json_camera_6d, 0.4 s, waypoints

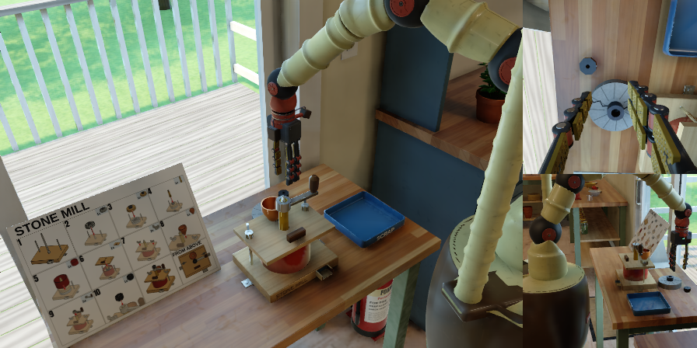R 70 -5 1344, 5 83 56, 64 40 -66, 50. Camera 892, -5 -82 -56
{"arm": {"position": [0.070, -0.005, 1.344], "rotation": [0.767, -0.392, 0.508, 0.639, 0.402, -0.656], "gripper": 0.050}}

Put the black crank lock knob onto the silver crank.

{"arm": {"position": [0.068, 0.018, 1.412], "rotation": [0.180, -0.567, 0.803, 0.982, 0.062, -0.177], "gripper": 0.050}}
